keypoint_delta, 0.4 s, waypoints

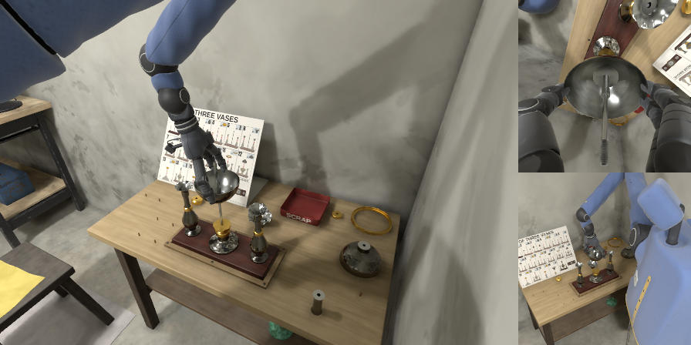R -141 488 710, 29 96 -2, 4 1 100, 124, tips 0 -73 177, 15 72 178, -15 75 179. Base. Camera 1493, -1 54 84, 100 2 0

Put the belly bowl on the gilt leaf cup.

R499581498502501517500500487t500514501i500488501m500490501 B500500501
